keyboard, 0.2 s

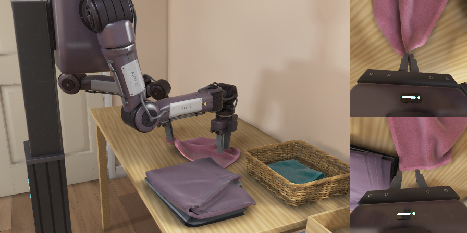R 182 547 1234, 1 100 0, 64 -1 77, 36. L -15 561 1367, 19 98 9, -26 14 -95, 5. Base. Camera 623, 0 33 95, 100 -1 0

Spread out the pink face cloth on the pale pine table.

R> a2 f12 w2 e1 L> x5
